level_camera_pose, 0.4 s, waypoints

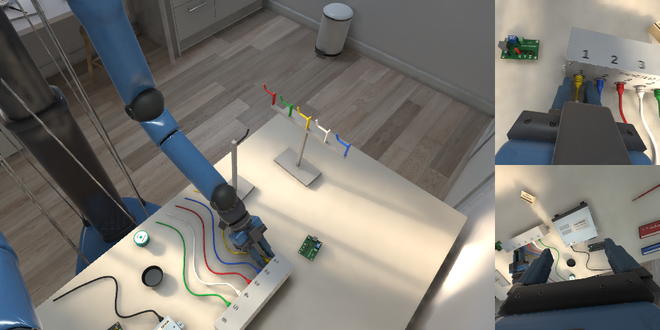R -204 593 16, 8 100 -2, -83 6 -56, 94. L 71 901 325, 54 67 -51, -68 0 -73, 28. Base. Camera 1733, 2 81 59, 100 -2 0
R449648254508600498417506444094 L518725331554567449432500427028 B500500500

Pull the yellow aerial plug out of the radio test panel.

L518726331554567449432500427028
